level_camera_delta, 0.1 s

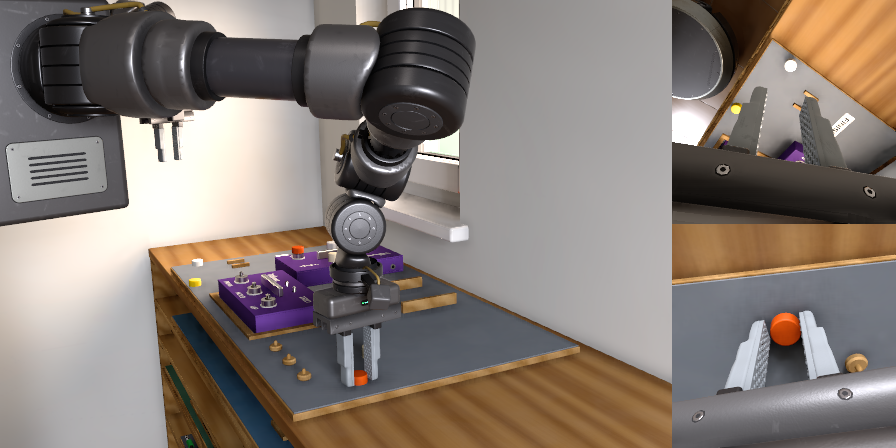R 17 394 886, 0 100 0, -86 0 -51, 27. L -375 157 1547, 0 100 0, 69 0 73, 30. Base. Camera 420, -1 21 98, 100 4 0

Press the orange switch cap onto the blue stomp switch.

R500500500500500500474 L500500500 B500500500
